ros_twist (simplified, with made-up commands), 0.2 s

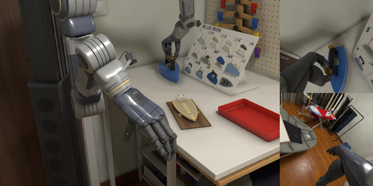R 302 -420 1040, 0 0 -100, 94 -34 0, 96, tips 15 -12 123, 21 106 124, 4 106 125, -13 107 122, -28 104 102. L 297 528 949, -1 0 -100, 73 -68 0, 20, tips 14 -29 124, 24 -65 125, 6 -63 124, -10 -43 56, -22 -42 51. Base. Camera 394 -1030 1441, -16 90 -41, 99 16 -4

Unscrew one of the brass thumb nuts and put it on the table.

right_twist: {linear: {x: 0.000, y: 0.000, z: 0.000}, angular: {x: 0.00, y: 0.00, z: 0.00}}
right_gripper: {position: 0.096}
right_thumb: {thumb_x: 0.000, thumb_y: 0.000, thumb_z: 0.000}
right_index: {index_x: 0.000, index_y: 0.000, index_z: 0.000}
right_middle: {middle_x: 0.000, middle_y: 0.000, middle_z: 0.000}
right_ring: {ring_x: 0.000, ring_y: 0.000, ring_z: 0.000}
right_little: {little_x: 0.000, little_y: 0.000, little_z: 0.000}
left_twist: {linear: {x: 0.000, y: 0.003, z: 0.001}, angular: {x: -0.01, y: 0.01, z: -0.31}}
left_gripper: {position: 0.025}
left_thumb: {thumb_x: -0.002, thumb_y: 0.017, thumb_z: 0.001}
left_index: {index_x: 0.000, index_y: -0.015, index_z: 0.000}
left_middle: {middle_x: 0.000, middle_y: -0.017, middle_z: 0.001}
left_ring: {ring_x: 0.000, ring_y: 0.000, ring_z: 0.000}
left_little: {little_x: 0.000, little_y: 0.000, little_z: 0.000}
cmd_vel: {linear: {x: 0.000, y: 0.000}, angular: {z: 0.00}}
